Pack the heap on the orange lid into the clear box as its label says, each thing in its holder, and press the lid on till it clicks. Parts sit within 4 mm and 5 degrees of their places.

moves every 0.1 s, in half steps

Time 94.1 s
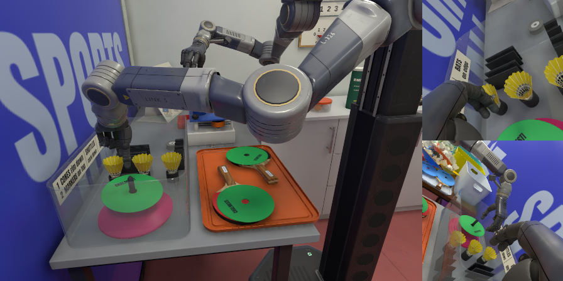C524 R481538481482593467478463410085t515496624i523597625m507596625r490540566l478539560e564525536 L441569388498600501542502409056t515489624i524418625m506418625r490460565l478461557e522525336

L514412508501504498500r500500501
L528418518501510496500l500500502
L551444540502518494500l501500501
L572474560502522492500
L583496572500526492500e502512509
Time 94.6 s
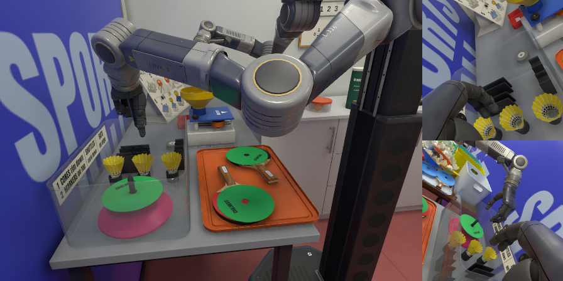C524 R481538481482593467478463409085t515496624i523597625m507596625r490540566l478539560e564525536 L453554399502600502529501404056t515489624i524418625m506418625r490460566l479461559e521522334

L585506572502530492500e501512513
L587510573502530492500
L587514573502530494500
L587516573503532497500
L590518571502532499500
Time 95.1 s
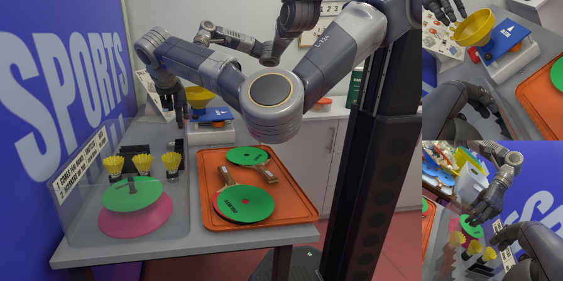C524 R481538481482593467478463410085t515496624i523597625m507596625r490540566l479539560e564525536 L477558420508600501499501400056t515489624i524418625m506418625r490460566l479461559e522527339

L589522567502530501500e502518523
L590526565501528502500e502516523
R503498497 L590530563499526502500
L591536561499524502500
L590544557501522504500
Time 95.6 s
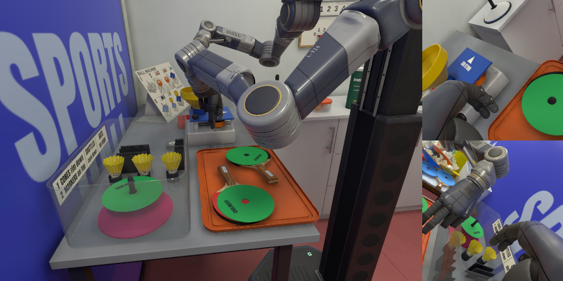C524 R481538481482593467478463409085t515496624i523597625m507596625r490540566l478539560e564525536 L502567438505600499474501404056t515489624i524418625m506418625r490460566l479461559e523533347

L589548553501520504500
L588552548499518504500e511522528
L587556546499514504500e511520528
L583560545499512502500
L576562540499510502500
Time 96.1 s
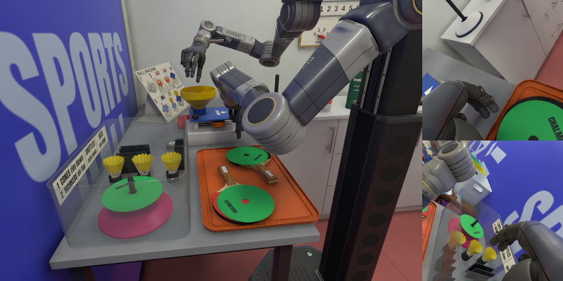C524 R481538481482593467478463409085t515496624i523597625m507596625r490540566l478539560e564525536 L525583452502600497460498409056t515489624i524418625m506418625r490460566l479461559e527540356

L555564526
L534560514502502501500
L517538505
hold
hold
hold
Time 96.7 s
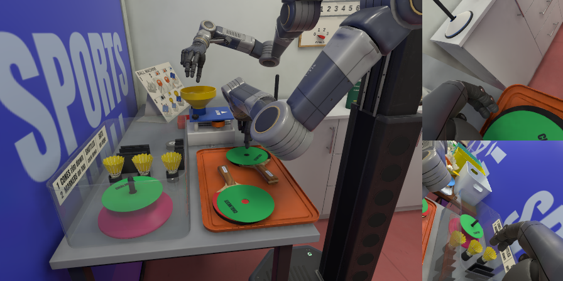C524 R481538481482593467478463409085t515496624i523597625m507596625r490540566l479539560e564525536 L531594455502600498458499409056t515489624i524418625m506418625r490460566l479461559e531545359

hold
hold
hold
L501498498
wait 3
L502510499499500502500t500501500i500499500m500499500
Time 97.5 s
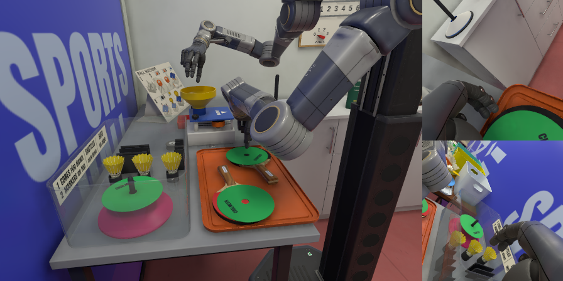C524 R481538481482593467478463410085t515496624i523597625m507596625r490540566l478539560e564525536 L531594456501600498458498409056t515489624i524418625m506418625r490460566l479461559e531545359

L502520499
L504524501498500501500i500499500
L504522501497500503500
L502518499
L502514499
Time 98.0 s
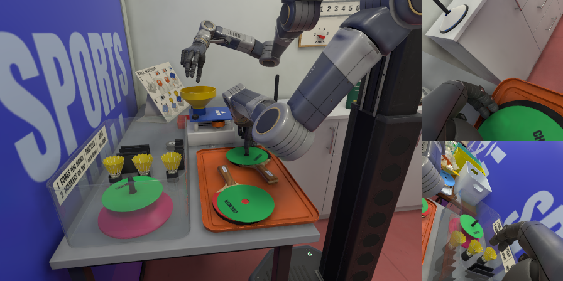C524 R481538481482593467478463410085t515496624i523597625m507596625r490540566l478539560e564525536 L531600456500600496458496409058t515490624i524417625m506417625r490460566l479461559e533546360

L501508498
L501504496
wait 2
Lt500496500m500504500
Lt500495500m500505500
Lt500495500
Lt500495500
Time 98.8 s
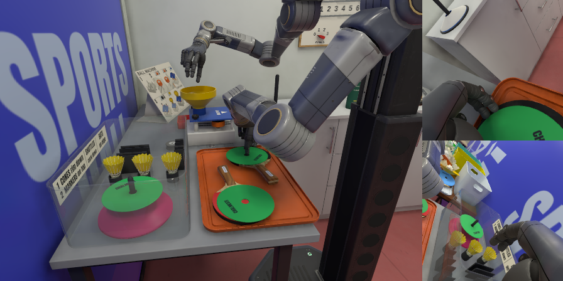C524 R481538481482593467478463410085t515496624i523597625m507596625r490540566l478539560e564525536 L531600456500600497458497409054t515487625i524417625m506418625r490460566l479461559e533547360

Lm500505500
hold
Lt500496500m501500500
Li500502500m500502500
Lt500492499i500504500m500504500r500500498l500500498
Lt500493499r500500497
Lt500492499i499504500l500500497
Lt500491499i499504500m500506499r500500497
Lt500489499i499505500r500500497l501499498
Lr500500497l501499498
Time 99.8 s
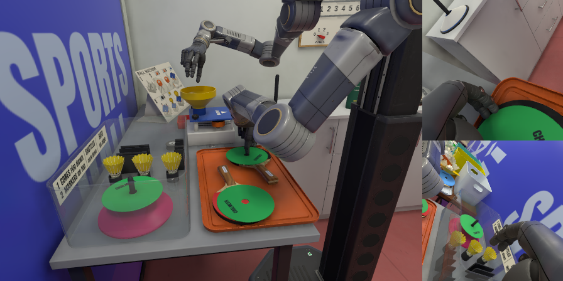C524 R481538481482593467478463410085t515496624i523597625m507596625r490540566l478539560e564525536 L531600456500600496458497409052t515486625i523419626m506418625r490460561l479460555e533547360

hold
L501502498r500500497l500500498e494494500
L502498499e492494500
L502492499r500499497l500500498
L501482498
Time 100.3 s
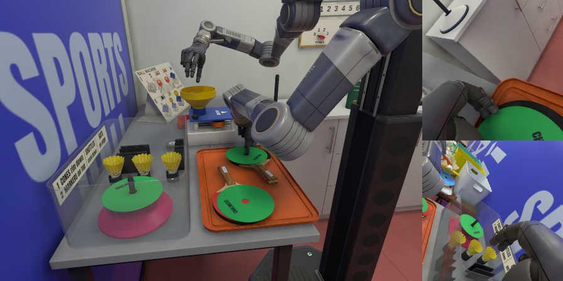C524 R481538481482593467478463410085t515496624i523597625m507596625r490540566l478539560e564525536 L531599456500600496458496409049t515484625i523421626m506418625r491459557l479460552e532546360

L501454498
L499428496m500506499r499499499l500499499
L489416487502498501500
L476416474501494502500e476472481
L458424459501492502500r500498499e478472467
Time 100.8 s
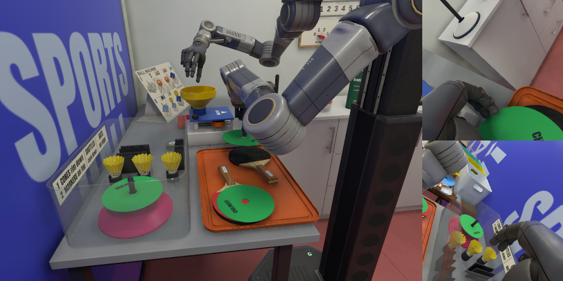C524 R481538481482593467478463410085t515496624i523597625m507596625r490540566l478539560e564525536 L527579452498600497461497408049t515484625i523421626m506418625r490458556l478459551e527541357

L443432446501490502500
L432438439503486505500
L429442436503484505500
L428444433503482505500
L428446433504478507500e504478451
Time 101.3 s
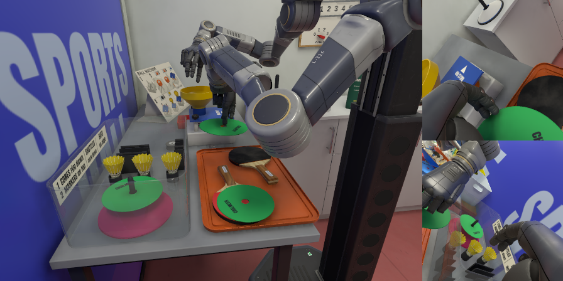C524 R481538481482593467478463410085t515496624i523597625m507596625r490540566l478539560e564525536 L507562435494600500476498403049t515484625i523421626m506418625r490457556l478459551e526536344

L426450433506474508500e506480452
L424452432506472508500
L422456432507470506500
L420462431507468506500
L415472432505466504500
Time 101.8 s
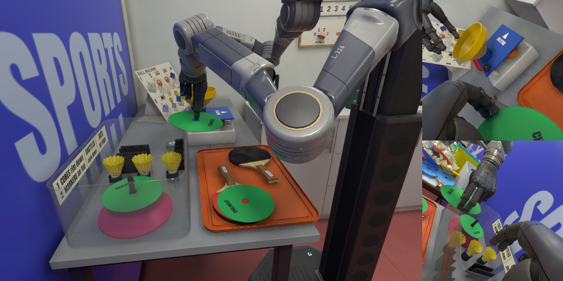C524 R481538481482593467478463410085t515496624i523597625m507596625r490540566l478539560e564525536 L484551416488599503504504400049t515484625i523421626m506418625r490457556l478459551e529532332

L413480433506464502500
L411490433504462499500e501486482
L409500434504462495500e495482488
L408512436502464492500e488482499
L409522441500466492500e481480507
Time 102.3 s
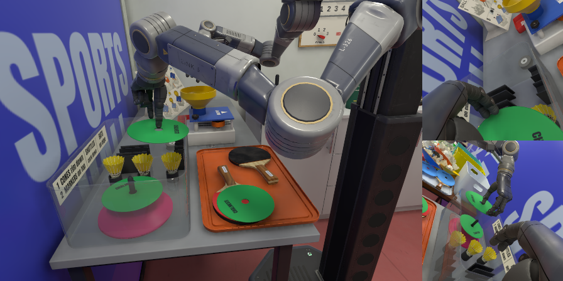C524 R481538481482593467478463409085t515496624i523597625m507596625r490540566l478539560e564525536 L458551398492600503539506408049t515484625i523421626m506418625r490457556l478459551e529529329

L410528443499468489500e473476513
L415534447497472489500
L433548458496478493500
L454560470497486495500
L477568485499494498500
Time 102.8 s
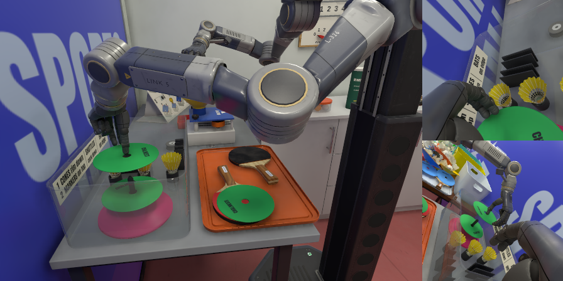C524 R481538481482593467478463409085t515496624i523597625m507596625r490540566l478539560e564525536 L440564386500600500558500418049t515484625i523421626m506418625r490457556l478459551e523525334

L493564494
L501540498
hold
hold
hold
L504508499
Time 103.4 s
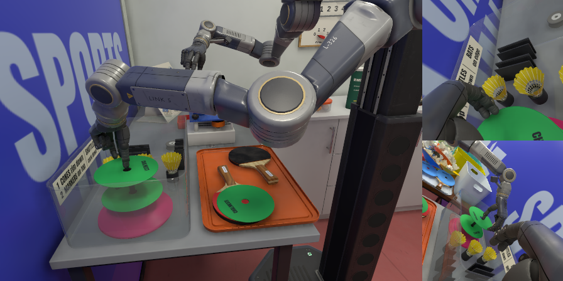C524 R481538481482593467478463409085t515496624i523597625m507596625r490540566l479539560e564525536 L439572386500600500558500418049t515484625i523421626m506418625r490457556l478459551e524528336

L507518498500498500500
L507520498
L504516499
L504516499501500498500
L502514499
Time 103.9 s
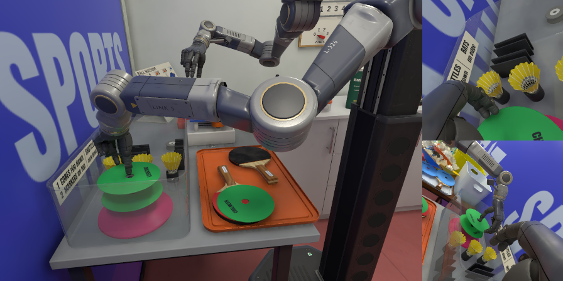C524 R481538481482593467478463409085t515496624i523597625m507596625r490540566l478539560e564525536 L440577386501600500558500419049t515484625i523421626m506418625r490457556l478459551e525530337

L502508499
hold
hold
L502498501l500499500
L499498502t500494499i500501499m500505499r500501502l500500501
Lt500501500i501498500m500502500r500501504l501502505
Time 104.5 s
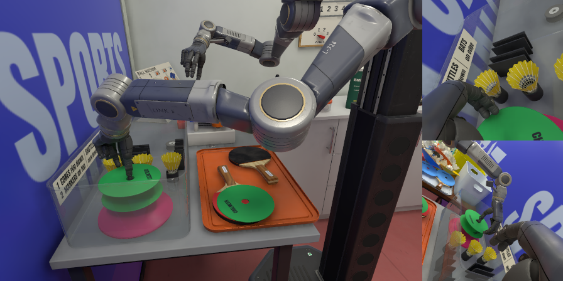C524 R481538481482593467478463409085t515496624i523597625m507596625r490540566l478539560e564525536 L440578386501600500558500419049t515484625i523421625m506418625r490457556l478458551e525530337

L499494502t500504500i501496500m500499500r500504507
L499486502t500505500m500499500r500502507l501502506
L502472501i500498500r500501505e491484493
L504448499r500499503l500500503e489476487
L507424498499502502500r500500502
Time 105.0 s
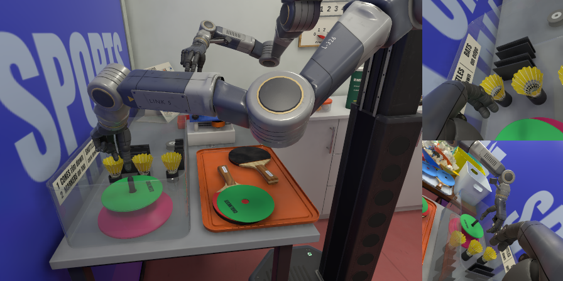C524 R481538481482593467478463410085t515496624i523597625m507596625r490540566l478539560e564525536 L439572387501600500558500419057t515489625i524418625m506417625r490460565l479461559e523527336

L515414498499508504500
L531416501500514508500
L563438506501522513500
L591464507499530516500e548526457
L607486510499536518500e559538461
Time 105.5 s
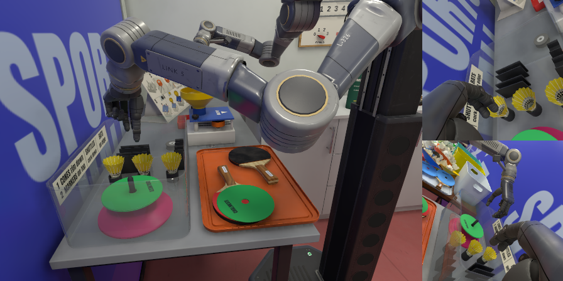C524 R481538481482593467478463410085t515496624i523597625m507596625r490540566l478539560e564525536 L452553388490600500544504410057t515489625i524418625m506417625r490460566l479461559e529527327

L614502510498538516500e563544470
L614516508497536512500e562544478
L610528507496534507500e563542485
L607540506496530501500
L603548503496526493500
